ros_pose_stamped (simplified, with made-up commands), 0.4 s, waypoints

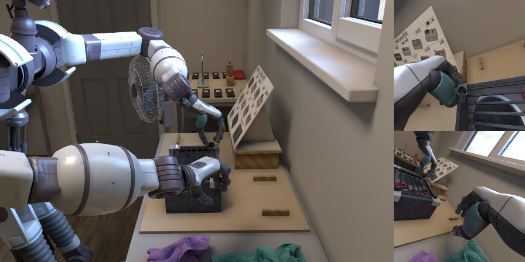R 631 -267 1036, 32 35 -88, 59 66 47, 36, tips 21 29 153, 34 86 155, 9 86 154. L 631 164 1021, 3 0 -100, -93 -36 -3, 28, tips 21 -34 153, 34 -82 155, 9 -82 155. Base. Camera 607 -1193 1588, -2 93 -37, 100 1 -3
right_pose: {position: {x: 0.6310, y: -0.2669, z: 1.0358}, orientation: {x: 0.347, y: 0.906, z: 0.225, w: 0.088}}
right_gripper: {position: 0.0363}
right_thumb: {thumb_x: 0.0210, thumb_y: 0.0295, thumb_z: 0.1530}
right_index: {index_x: 0.0336, index_y: 0.0863, index_z: 0.1548}
right_middle: {middle_x: 0.0092, middle_y: 0.0861, middle_z: 0.1544}
left_pose: {position: {x: 0.6309, y: 0.1638, z: 1.0210}, orientation: {x: -0.826, y: 0.563, z: -0.014, w: 0.007}}
left_gripper: {position: 0.0278}
left_thumb: {thumb_x: 0.0214, thumb_y: -0.0339, thumb_z: 0.1528}
left_index: {index_x: 0.0339, index_y: -0.0822, index_z: 0.1546}
left_middle: {middle_x: 0.0086, middle_y: -0.0822, middle_z: 0.1547}
base: {forward: 0.0000, left: 0.0000, turn_left: 0.000}

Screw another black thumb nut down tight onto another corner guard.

right_pose: {position: {x: 0.6316, y: -0.2669, z: 1.0350}, orientation: {x: 0.346, y: 0.907, z: 0.222, w: 0.091}}
right_thumb: {thumb_x: 0.0212, thumb_y: 0.0288, thumb_z: 0.1532}
right_index: {index_x: 0.0338, index_y: 0.0871, index_z: 0.1548}
right_middle: {middle_x: 0.0092, middle_y: 0.0866, middle_z: 0.1551}
left_pose: {position: {x: 0.6309, y: 0.1618, z: 1.0070}, orientation: {x: -0.947, y: 0.321, z: -0.007, w: 0.017}}
left_thumb: {thumb_x: 0.0216, thumb_y: -0.0340, thumb_z: 0.1529}
left_index: {index_x: 0.0332, index_y: -0.0827, index_z: 0.1546}
left_middle: {middle_x: 0.0086, middle_y: -0.0821, middle_z: 0.1548}
